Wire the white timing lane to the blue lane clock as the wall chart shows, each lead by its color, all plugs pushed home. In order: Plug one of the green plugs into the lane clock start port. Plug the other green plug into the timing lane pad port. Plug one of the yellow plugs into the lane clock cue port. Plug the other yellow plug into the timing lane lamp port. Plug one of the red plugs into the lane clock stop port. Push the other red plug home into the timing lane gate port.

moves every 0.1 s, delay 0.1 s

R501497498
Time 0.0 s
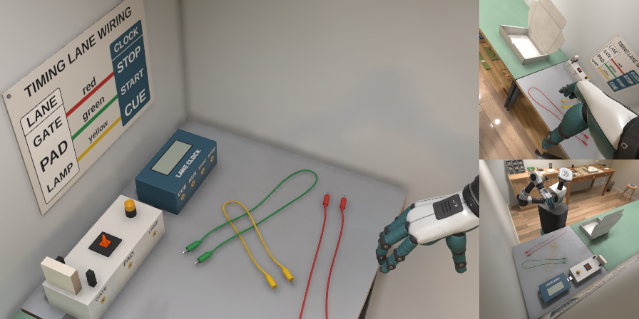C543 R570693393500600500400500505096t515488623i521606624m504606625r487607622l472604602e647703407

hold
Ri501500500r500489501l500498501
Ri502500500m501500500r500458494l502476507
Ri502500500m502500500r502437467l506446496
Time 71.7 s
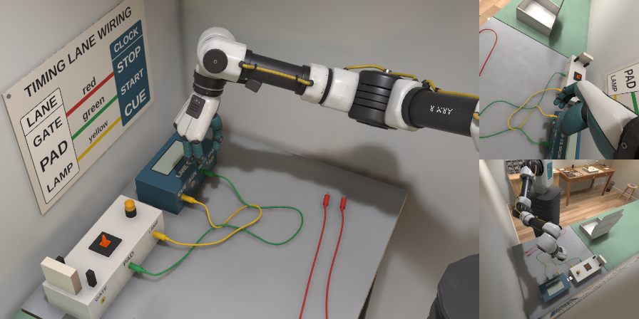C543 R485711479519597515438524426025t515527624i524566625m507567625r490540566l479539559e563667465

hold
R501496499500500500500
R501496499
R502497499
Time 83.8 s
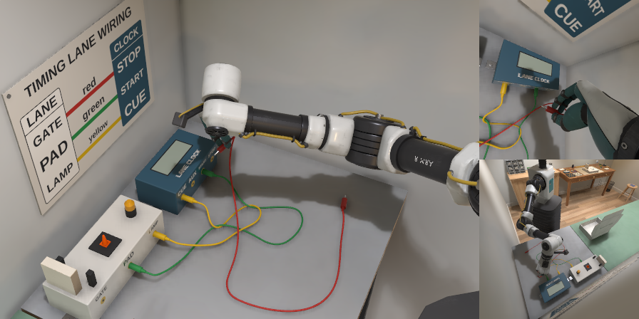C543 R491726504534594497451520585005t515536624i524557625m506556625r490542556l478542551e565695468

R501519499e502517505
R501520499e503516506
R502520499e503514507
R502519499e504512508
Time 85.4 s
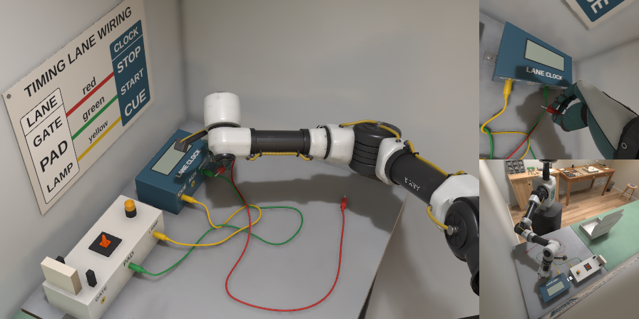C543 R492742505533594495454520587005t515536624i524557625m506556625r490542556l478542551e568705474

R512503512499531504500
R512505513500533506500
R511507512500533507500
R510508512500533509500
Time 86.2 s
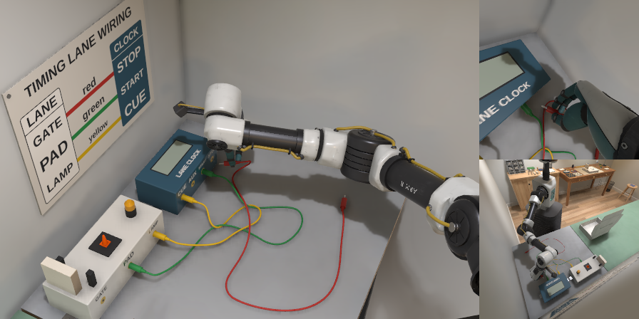C543 R496749514501597477532522592005t515536624i524557625m506556625r490542556l478542551e564708472

R501510507502524510500
R499509505502519508500
R499505503501511505500
R499502501501505503500
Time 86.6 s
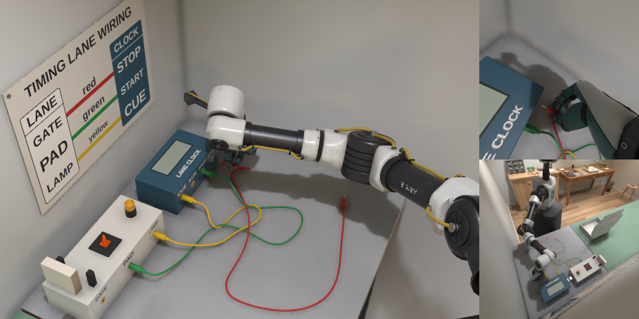C543 R495754517482597481555526580005t515536624i524557625m506556625r490542556l478542551e564709471

R500500500500502502500
hold
hold
hold
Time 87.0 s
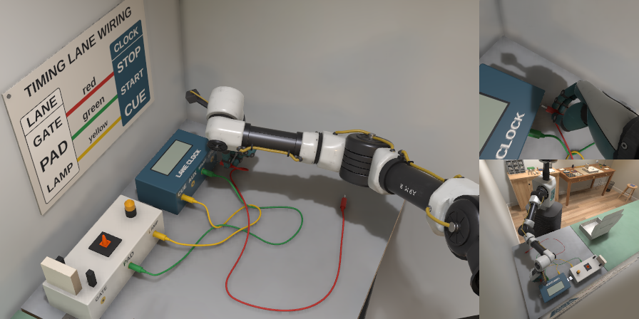C543 R494754518480596481557527578005t515536624i524557625m506556625r490542556l478542551e564709471

hold
hold
R503497498
hold
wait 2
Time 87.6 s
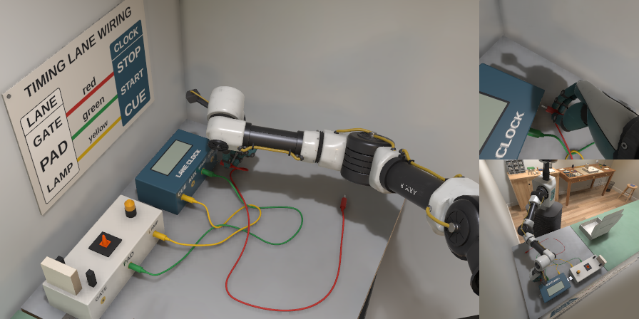C543 R495754518480596481556527578005t515536624i524557625m506556625r490542556l478542551e565709471

R501498500501496501500
R499497501502493502500
R498497501502493501500
R497497501
R496498501
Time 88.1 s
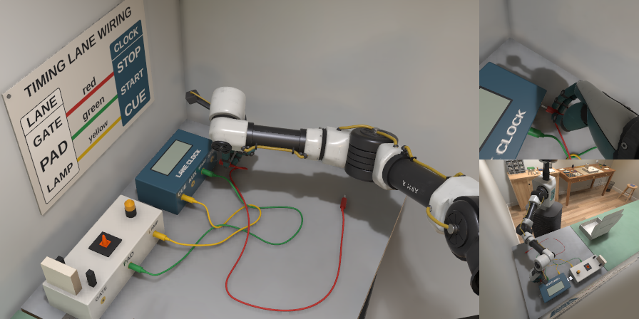C543 R494754518480596482551526582005t515536624i524557625m506556625r490542556l478542551e566707473

R496498501
R497499501
R498498501
R499498501
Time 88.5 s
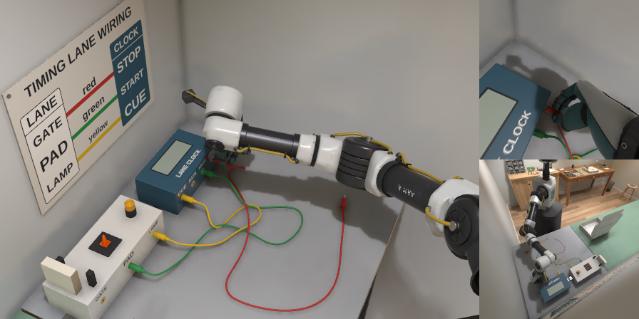C543 R492754519480596482550526583005t515536624i524556625m506556625r490542556l478542551e561711469

R500498500501500501500
hold
hold
R500498499
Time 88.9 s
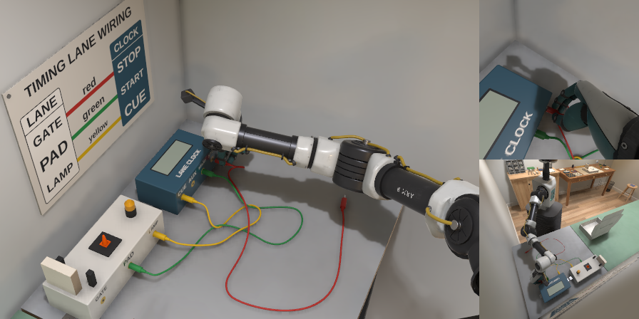C543 R491754520480596482550526583005t514536624i524556625m506556625r490542556l478542551e561711469

hold
hold
hold
R498498500t503521492i497490496m500489495
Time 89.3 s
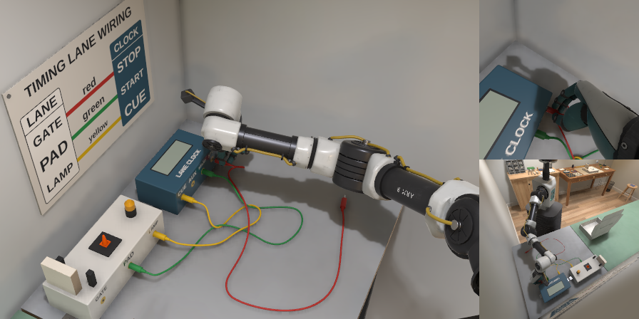C543 R491754520480596482550526583005t514536624i524556625m506556625r490542556l478542551e561711468

R496498500t503522491
R494498500r500501499
R494498499i498489496
R494498499
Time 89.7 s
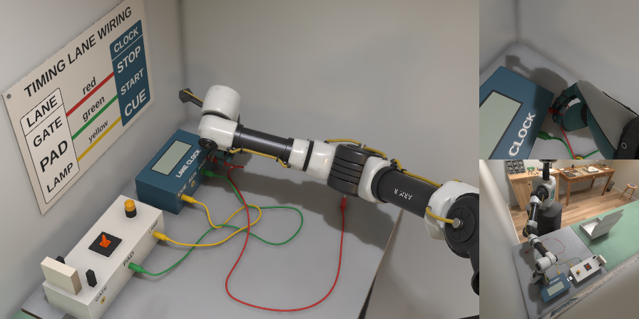C543 R490754520480596482550526582005t514537624i523556625m507556625r490543556l478542551e557713466

R493498500
R493498500
R492498500
R493499500
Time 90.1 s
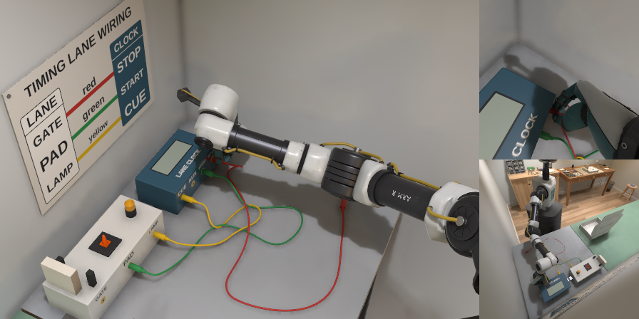C543 R489754520480596482550526582005t514537624i523557625m507556625r490543556l478542551e554713464

hold
R495499499
hold
hold
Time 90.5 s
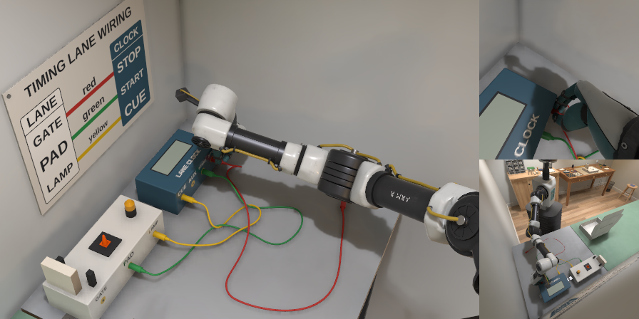C543 R489754520481596482551525582005t514537624i523557625m507556625r490543556l478542551e553713463

R499499499t503517494i499491497m499491496
R502499499t501506498i500497499m500497499
R503499499t500499500i500501500m500501500
R503498498t500497500i499503500m500503500
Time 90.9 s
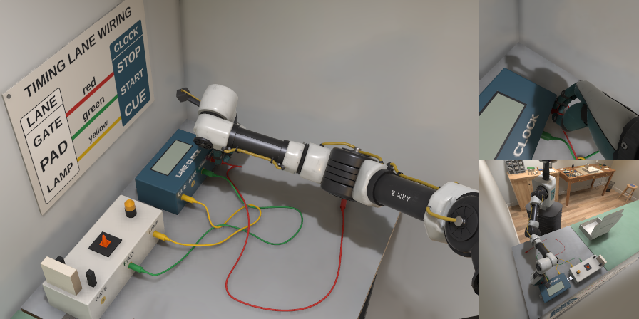C543 R489754520480596482550526583006t514535624i523557626m506556625r490543556l478542551e555713464

R504494497500500500500t500496500i500505500m500506500
R508489498501501499500t500491500i500510500m500511500r500498504l500498504
R518480503503504496500t501494500i501508500l500499503
R527473508505507493500i501504500m500504500r500498507l500498506
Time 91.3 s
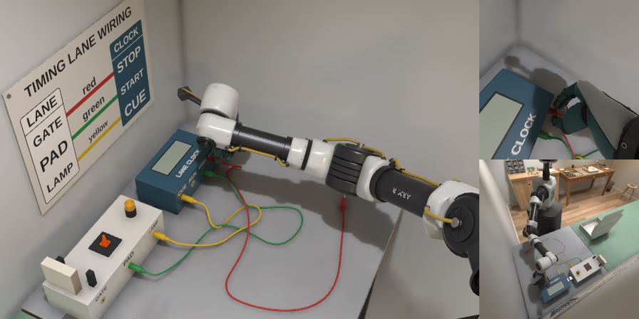C543 R490752520481597483551524582021t514529624i523565626m506565625r490542558l478540553e557712467

R533473514506509492500r500500504
R533480516506509492500r500500502l500500503
R526489514504507494500r500500502l501500502
R516495509
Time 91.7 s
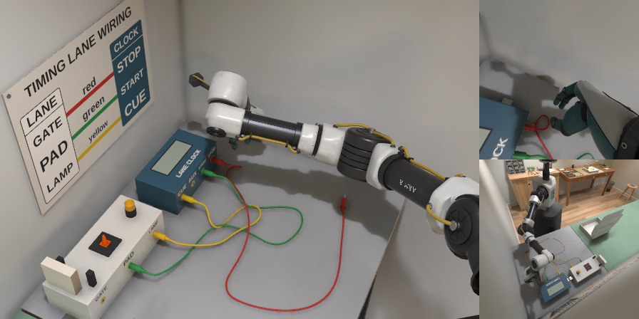C543 R502744527489599493562512577025t515527624i524567626m506567625r490541563l478539557e563706472

R508498503r500500502
Rr500500502l500500501
R502498499501500500500
R502499498
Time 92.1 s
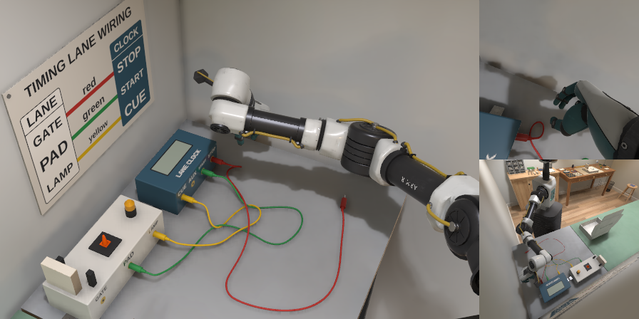C543 R504743529491599493563511576025t515527624i524567626m506566625r490541565l479539559e565704473

R502499498
R502495498
R503489499e496496496
R503481499e495490494
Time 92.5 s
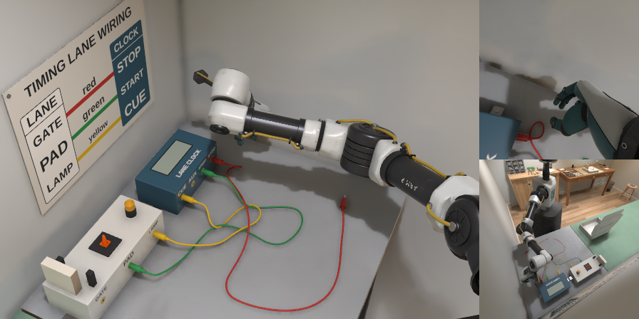C543 R504743529491599494564510576025t515527624i524567626m506566625r490541566l478539559e564704473

R503472499e494483493
R503469497e493482493
R502470498e492481493
R502474498500500500500e493481493
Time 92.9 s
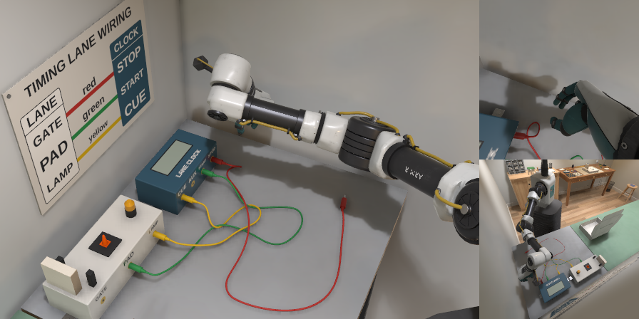C543 R504733529491599494564511576025t515527624i524567626m506566625r490541566l479539559e563699471

R502477498e493481493
R502475498e493480493
R502476498e493480493
R502477498e494480493
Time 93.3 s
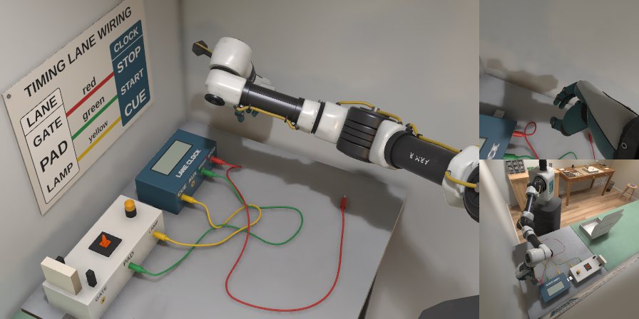C543 R504724529491599494564511576025t515527624i524567626m506566625r490541566l479539559e561691469

R502482498e494481493
Re496487495
hold
hold
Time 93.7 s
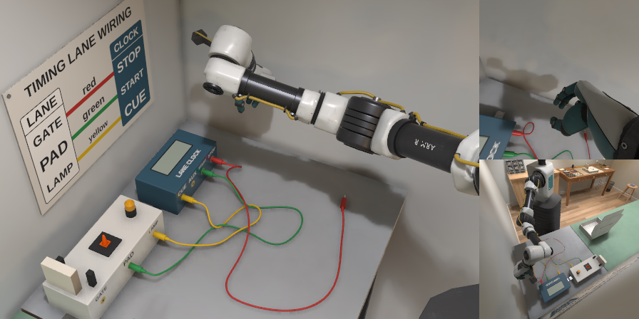C543 R505718529491599494564511576025t515527624i524567626m506566625r490541566l479539559e560683467

R501499499500500500500
hold
hold
B501502499
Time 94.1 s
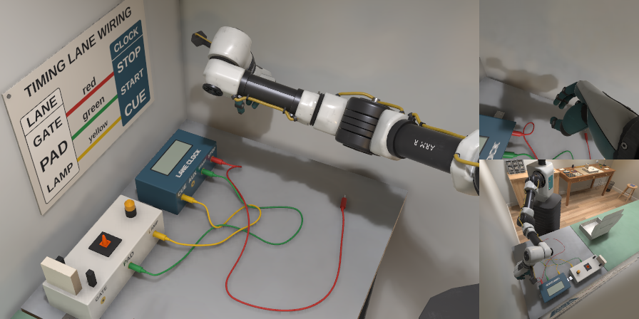C543 R504719529491599494564511576025t515527624i524567626m506566625r490541566l479539559e560684467

B505509494
B512520486
B519531477
B525541470
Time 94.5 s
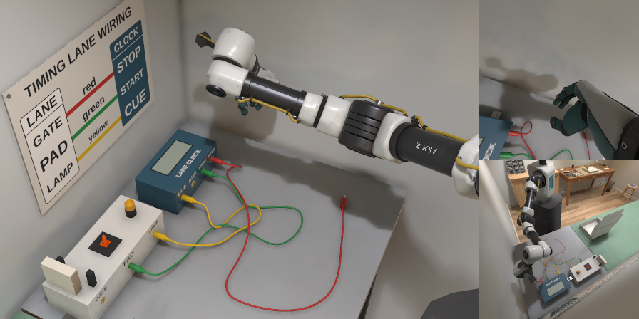C543 R507719527490599494566511575025t515527624i524567626m506566625r490541566l479539559e560684464

B530548465
B534554461
R501499498 B535555460
B534555460
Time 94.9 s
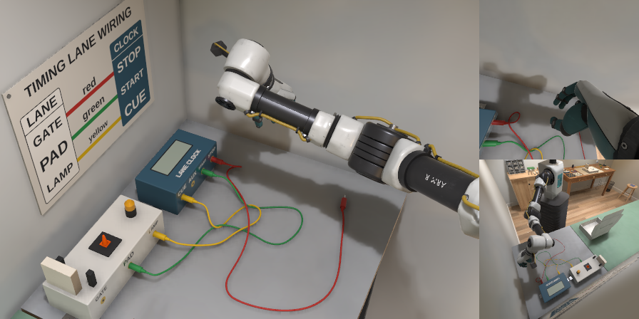C543 R516718513490599495573511568025t515527624i524567626m506566625r490541566l479539559e563684448

B532551462
B528544467
B523536473
B515526481
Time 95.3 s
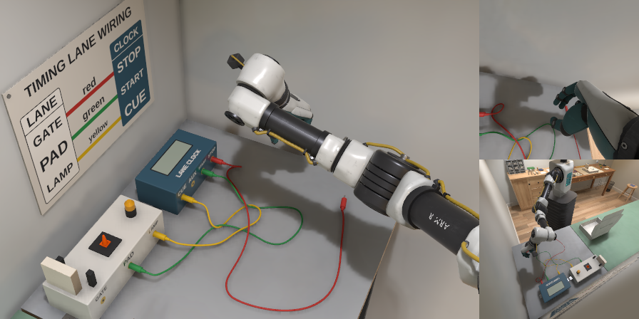C543 R523718500490599496580510560025t515527624i524567626m506566625r490541566l479539559e563684429

B509515489
hold
hold
hold
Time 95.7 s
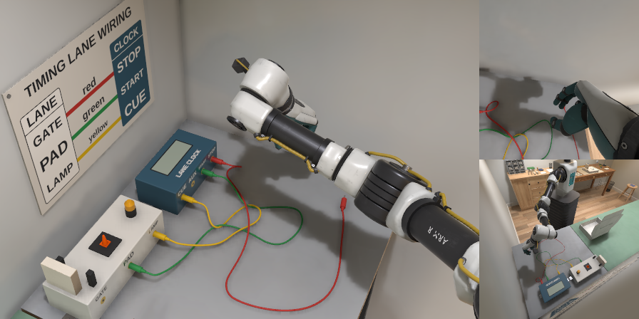C543 R526719497490599496581511557025t515527624i524567626m506566625r490541566l479539559e563683423

hold
hold
hold
hold
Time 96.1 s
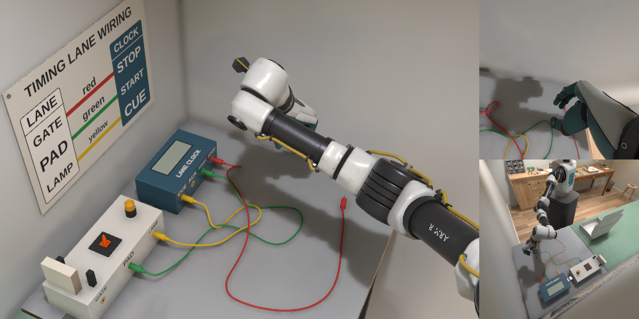C543 R525719497490599496581511557025t515527624i524567626m506566625r490541566l479539559e563684423

hold
hold
hold
hold
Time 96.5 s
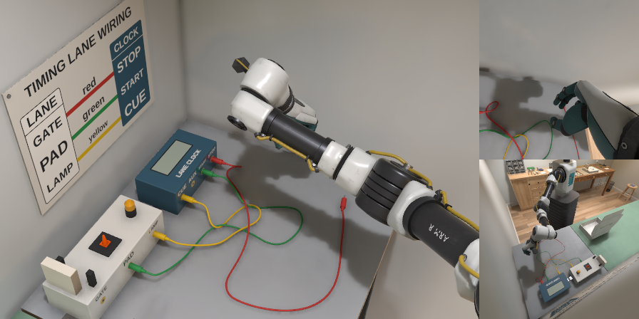C543 R525719497490599496581511557025t515527624i524567626m506566625r490541566l479539559e563684423

R504500497
R509503496500502500500
R521512493500508499500
R532520491500515499500
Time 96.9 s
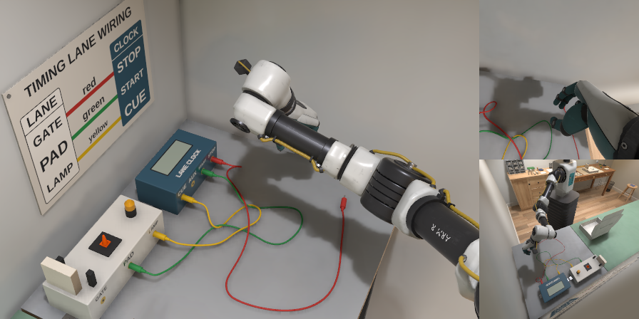C543 R527720496490599496582511556025t515527624i524567626m506566625r490541566l479539559e565684423

R540528488500522498500
R543530488501527498500
R542530486502530497500
R542530484503531496500
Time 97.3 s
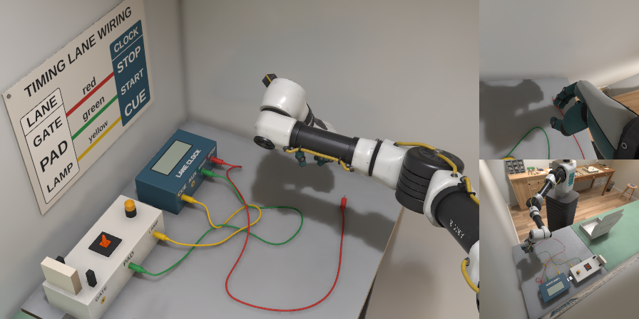C543 R542732493492600500595508529025t515527624i524567626m506566625r490541566l479539559e578680427

R540529481503530496500
R537528480504528495500
R530527483504522497500
R522525486504516498500
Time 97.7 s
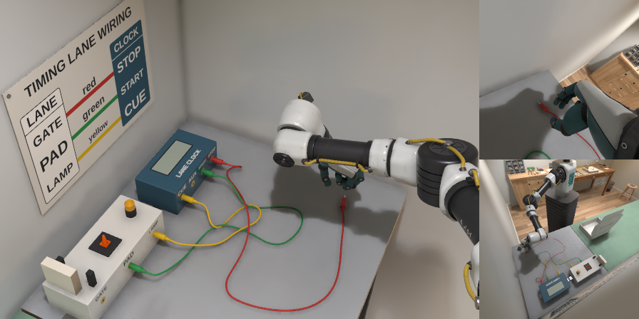C543 R556744488499600507600502491025t515527624i524567626m506566625r490541566l479539559e586677428

R513517491
R506509494501504500500
hold
hold
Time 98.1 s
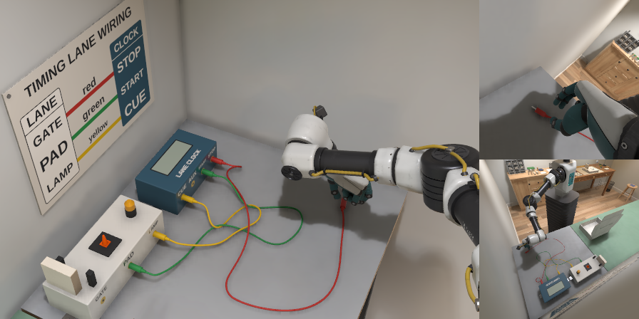C543 R561751485501599510598501480025t515527624i524567626m506566625r490541566l479539559e588679427

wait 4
R501497497
hold
hold
hold
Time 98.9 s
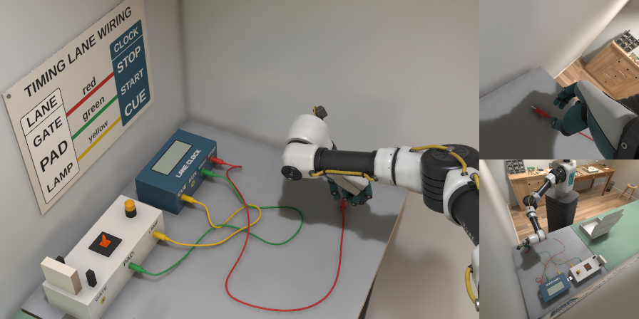C543 R561751485500600510598501480025t515527624i524567626m506566625r490541566l479539559e588679427

R501500501501501500500
R502505504501503500500
R502512505501505500500
R502516506501505500500
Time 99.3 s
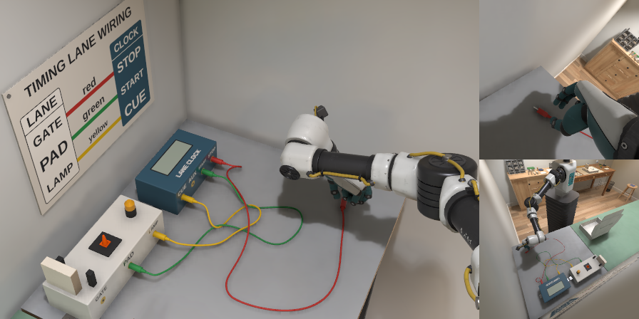C543 R561752487501599511598502478025t515527624i524567626m506566625r490541566l479539559e586683426

R501517504501504500500
R501515502
R501511499
R502508498t500504500i500494500m500495500
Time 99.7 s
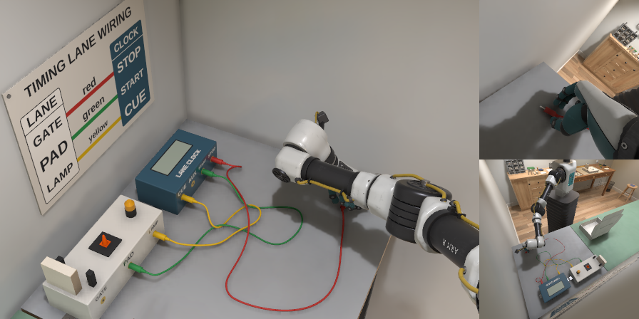C543 R561759489501599511596502473025t515527624i524567626m506566625r490541566l479539559e575693421

R502504497
Ri500494500m500495500
R501499497t500503501i500494500m500495500
Rt500503501i500494500m500495500
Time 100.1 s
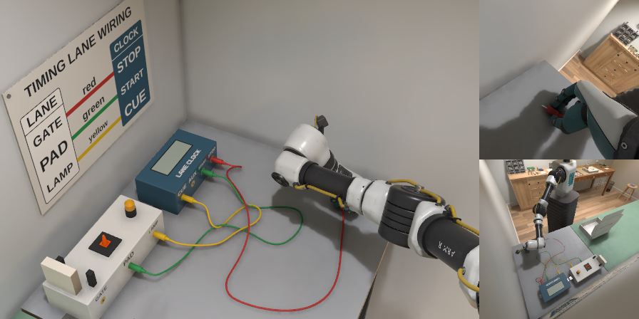C543 R561762489501599511596502474014t515531624i524559626m506560625r490541566l479539559e572695419

Rt500504500i500494500m500495500
R500498497t500502499i500495499m500495500
Ri499499499m500495500
Rt500504499i499497499m500499500
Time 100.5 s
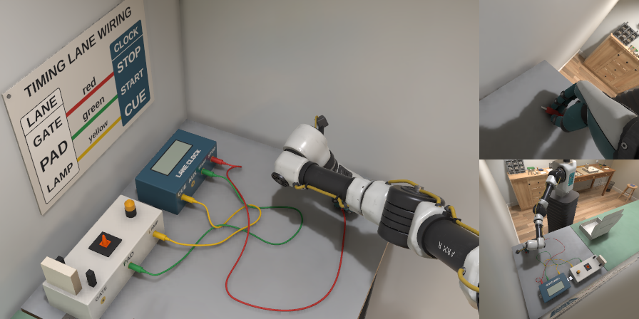C543 R561762489501599511596502474009t515532625i525555626m507555625r490541566l479539559e572695419

Rt501512497i499495498m500498498r500500499l500500499
Rt502518495i498491498m499495497r500500497l501500497
Rt503521493i497489496m499492496
Rr500500497l501501497
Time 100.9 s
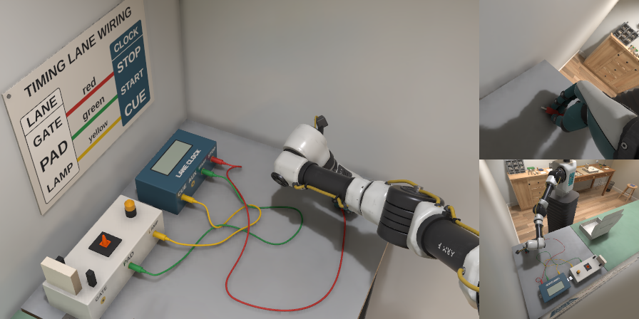C543 R561762489501599511596502474006t514534624i524555626m506555625r490541563l479539557e572695419

Rr500500497l501500498
R501496497l500500498
R501491497r500500497l500500498
R496480497499498501500
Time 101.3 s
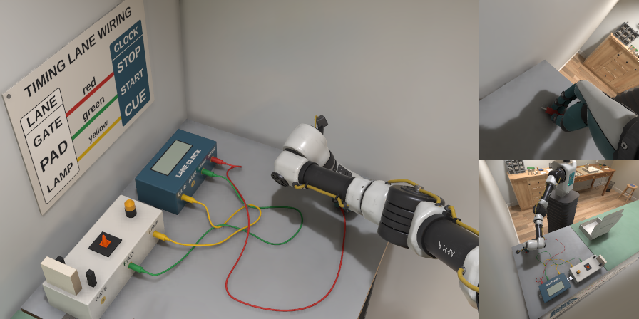C543 R561761489501599511596502474005t514534624i524554626m506554625r490541561l479540555e572695419

R488465495498495503500r500501497l500501498
R476456491497490506500
R463455486495485509500
R453462482495482511500r499501498l500501499
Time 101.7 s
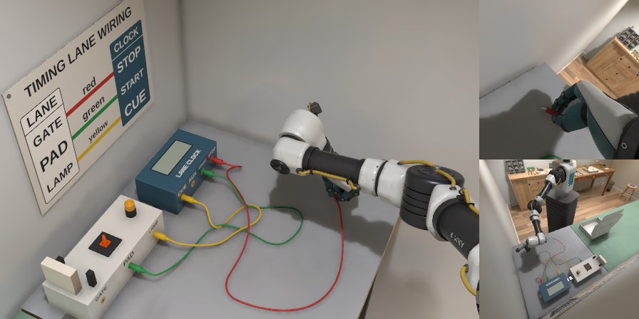C543 R554749488495600509598506482005t514534624i524554626m506554625r490541558l479541552e580687424

R450471481496482512500t502514496i499491497m500495498r499501499
R456480483497486511500t501508498i499494498m500497499r500501500
R471489488498492507500r500500502l500499502
R485495493499496504500r500499503l501499503
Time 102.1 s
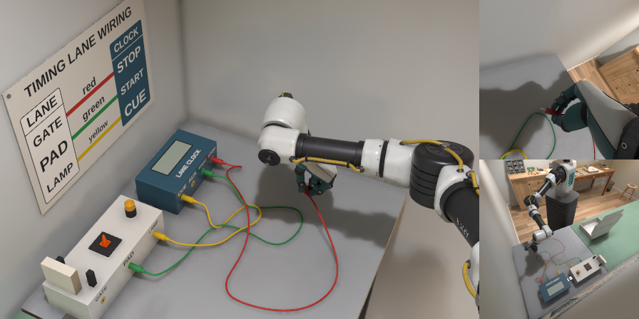C543 R536740481481598501598519502006t514533625i524554626m507555625r490542557l478541552e583678428

R495498496r500499503
hold
Rr500500501l500500501
Rr500500501
hold
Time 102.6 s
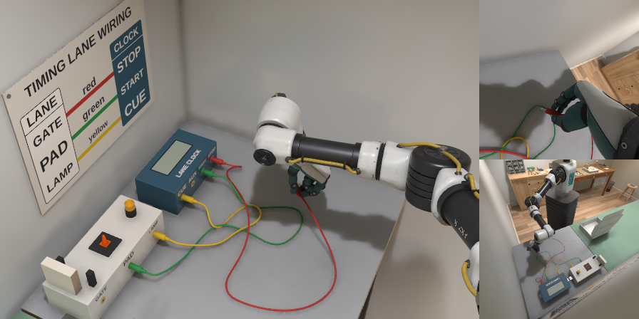C543 R533740480478598500598521504006t514533625i524554626m507555625r490541561l478540555e582679427

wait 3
R502499499
hold
R501498498
hold
hold
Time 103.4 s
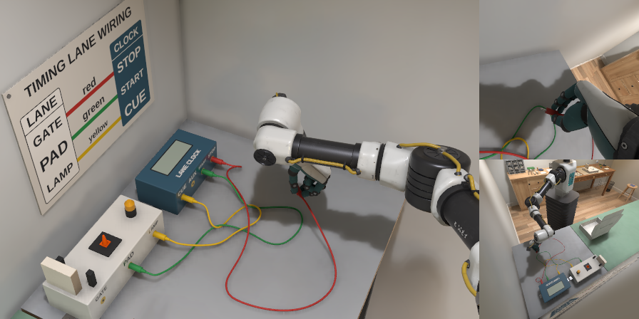C543 R534740481479598500598521504006t514533625i524554626m507555625r490541561l478540555e582679427

B500500508
B500500522
B500500539
B499500553
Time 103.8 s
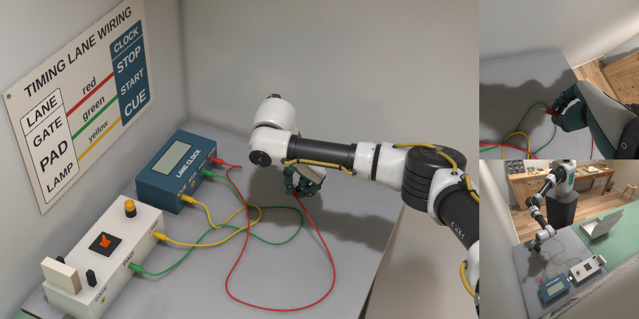C543 R527740478478598499597522508006t514533625i524554626m507555625r490541561l478540555e575679427

B499500564
B499499570
B500499570
B500500565
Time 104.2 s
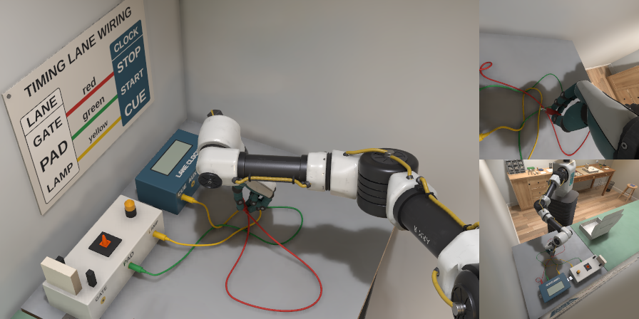C543 R499740467479598496595521524006t514533625i524554626m507555625r490541561l478540555e557679424

B500500557
B499500544
B500500527
hold
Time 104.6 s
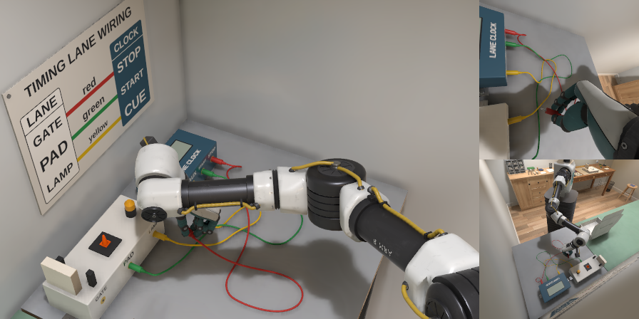C543 R472740449480598492589521540006t514533625i524554626m507555625r490541561l478540555e536679417

hold
hold
R502498499
hold
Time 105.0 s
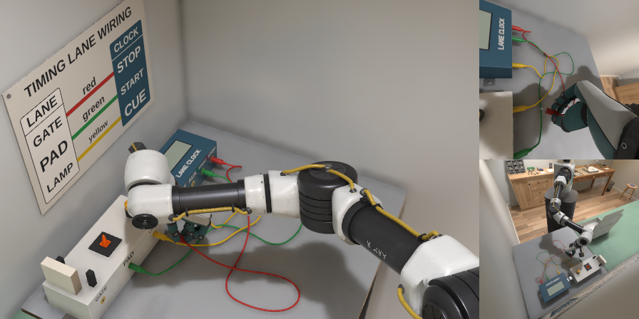C543 R471740448480598492589521541006t514533625i524554626m507555625r490541561l478540555e536679417

hold
R499499493500499501500
R495501485499497501500
R487505470496492504500
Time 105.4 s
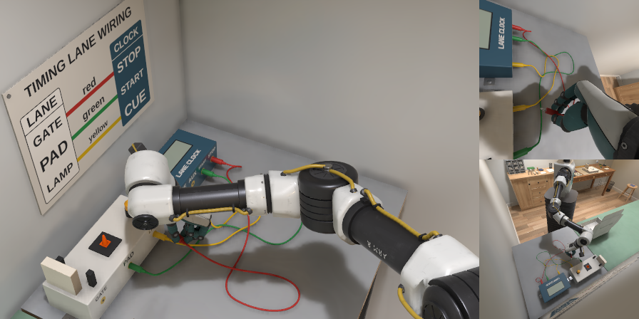C543 R470740447479598492588522541006t514533625i524554626m507555625r490541561l478540555e536679417

R478509456493486506500
R471513448491481509500
R466516447490477511500
R464518453490477512500
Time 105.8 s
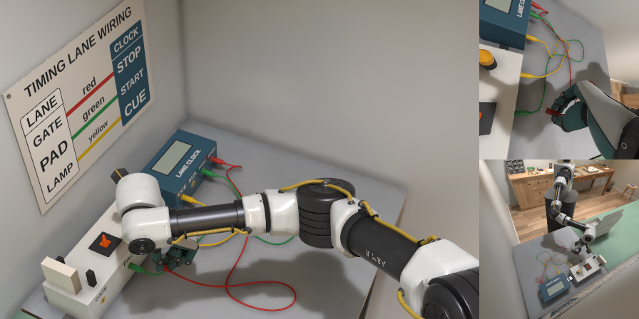C543 R461744431474594478577533555006t514533625i524554626m507555625r490541561l478540555e535686414

R463520461491478512500
R466519474494484509500
R473515486497490506500
R483509494
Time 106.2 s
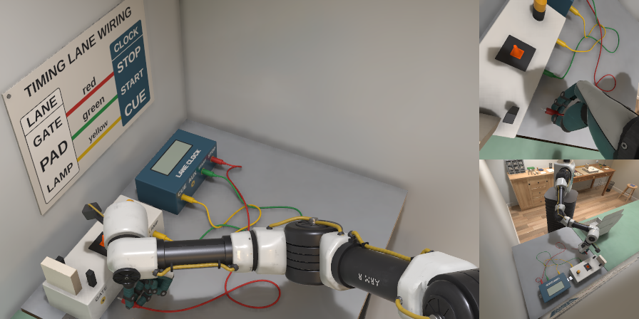C543 R447752417470587461555549568006t514533625i524554626m507555625r490541561l478540555e530698404

R493504499501498502500
R499500500
hold
hold
